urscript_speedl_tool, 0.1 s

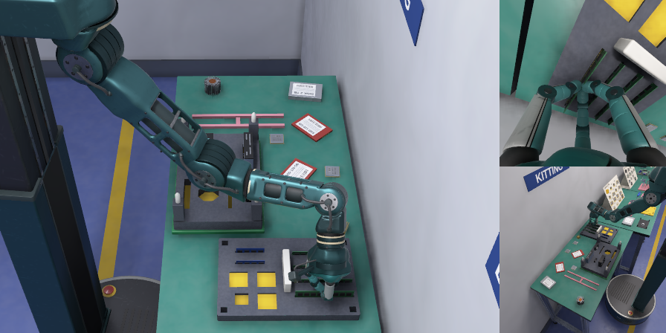R 184 1305 903, 0 100 3, -2 -3 100, 0, tips 0 -11 153, 6 4 152, -6 3 152. Base. Camera 1351, 1 71 70, 100 -1 0

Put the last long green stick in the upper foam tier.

speedl(in_tool([0.001, 0.000, 0.010, 0.00, 0.00, 0.00]), a=5)
rq_move(255)
set_thumb([0.000, 0.000, 0.000])
set_index([0.000, 0.000, 0.000])
set_middle([0.000, 0.000, 0.000])
set_base([0.000, 0.000, 0.00])
